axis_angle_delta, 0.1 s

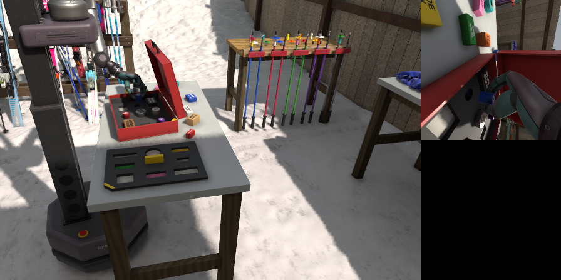R 298 46 855, 14 -65 -74, 98 21 0, 24, tips 15 26 124, 23 65 125, 6 66 125, -10 43 56, -22 42 51. Base. Camera 83 -1382 1471, 34 78 -52, 92 -38 3

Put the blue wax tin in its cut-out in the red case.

position: -0.9 1.3 -1.7; rotation: -0.19 -0.11 0.98 6.8; gripper: 0.8; thumb: 0.1 1.4 -0.3; index: -0.1 -0.7 -0.2; middle: 0.0 -0.6 -0.2; ring: 0.0 -0.1 0.0; little: 0.1 -0.1 0.1
base: 0.0 0.0 0.0
